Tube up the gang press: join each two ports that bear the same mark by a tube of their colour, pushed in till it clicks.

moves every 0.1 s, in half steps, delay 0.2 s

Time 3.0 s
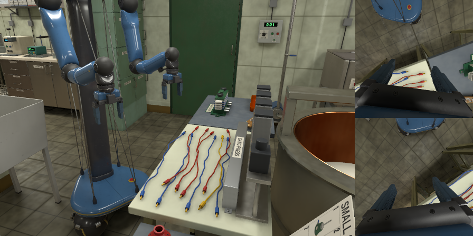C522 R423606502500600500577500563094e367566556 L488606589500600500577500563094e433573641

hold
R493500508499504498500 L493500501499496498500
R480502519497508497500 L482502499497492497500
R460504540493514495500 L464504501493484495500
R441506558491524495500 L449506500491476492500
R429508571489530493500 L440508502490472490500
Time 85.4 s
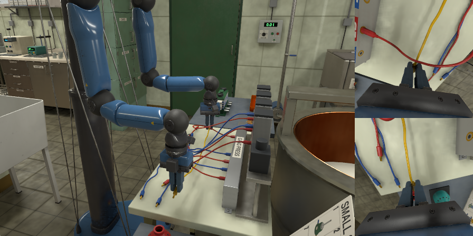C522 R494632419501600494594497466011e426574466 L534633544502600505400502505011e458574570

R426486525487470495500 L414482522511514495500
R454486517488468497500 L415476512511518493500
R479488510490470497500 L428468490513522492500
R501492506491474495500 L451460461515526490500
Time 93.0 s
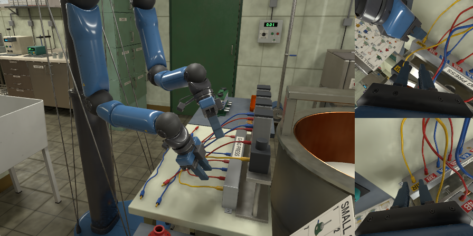C522 R520622427553583515537461584027e425574466 L530595439536581453513545588027e473565536

R452456506495526505500 L435484582510474501500
R450472506493526507500 L442492587510474503500
R446486506493526507500 L453500594512474503500
R444498506495526507500 L463508599512472503500
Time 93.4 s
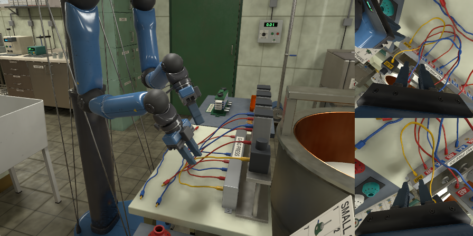C522 R510609428552586501554466577027e416573473 L515590457544584467496539592027e464570546

R444506506495526507500 L474518602511472505500
R444512506495526507500 L482526603511474505500
R442514507495526509500 L492530604511474505500
R442514507497526508500 L496534603511474505500
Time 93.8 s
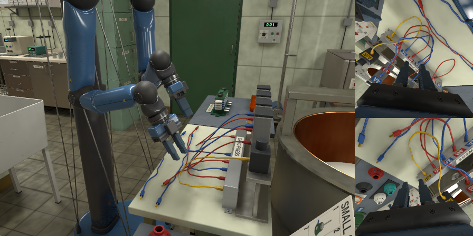C522 R498608429546588487570473566027e405571479 L506591478547587482477531592027e459573558

R442514507497526508500 L498534601509476505500
R442516507497528508500 L497534599509476505500
R444516506497528508500 L497534599509476505500
R446516506497526508500 L498534601509476505500
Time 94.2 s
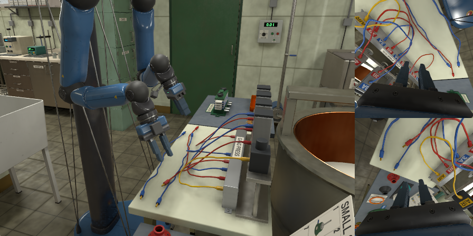C522 R485611431537590477583479551027e395568484 L505598500545589497459524588027e455574573

R450520506497526508500 L498534601509476505500
R454524505497526508500 L498534601507476505500
R462530504499526508500 L497534599507474505500
R470536503499526510500 L497534599507474507500
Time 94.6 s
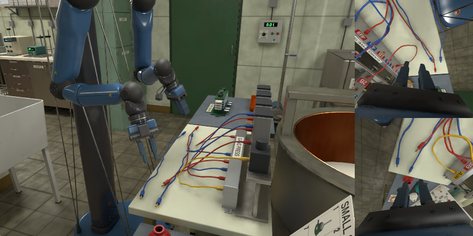C522 R473615432526591468593485533027e386565485 L505606523541591510443517580027e448572587

R478542503499526510500 L497540595507476507500
R484546502501526508500 L496548589507474507500
R490550501501528508500 L498568569507472509500
R494552499501526510500 L497584547507472509500
